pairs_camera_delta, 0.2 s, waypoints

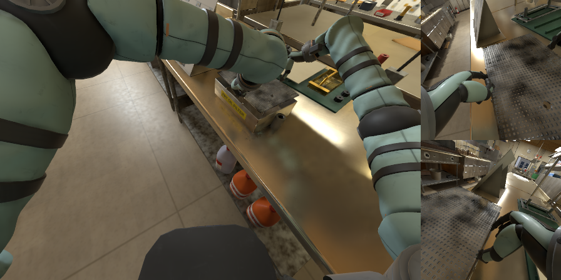R 245 -244 548, -38 68 63, -50 -72 48, 33, tips 13 8 104, 13 70 105, 5 37 62. L 120 -138 468, 44 41 80, 69 42 -59, 0, tips 28 -66 79, 24 -93 101, 5 -34 54. Base. Camera 1284, 1 -56 -83

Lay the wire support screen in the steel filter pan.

R: position x=-3 y=+3 z=+3 rotation rx=+0.1 ry=-0.1 rz=+0.1 grip=+2 thumb thumb_x=+7 thumb_y=-2 thumb_z=+0 index index_x=+2 index_y=+2 index_z=+0 middle middle_x=+0 middle_y=+0 middle_z=+0 | L: position x=+2 y=+2 z=+3 rotation rx=+0.3 ry=+0.6 rz=+0.8 thumb thumb_x=+0 thumb_y=+0 thumb_z=+0 index index_x=+6 index_y=+6 index_z=+2 middle middle_x=+0 middle_y=+0 middle_z=+0 | base forward=+0 left=+0 turn_left=+0.0
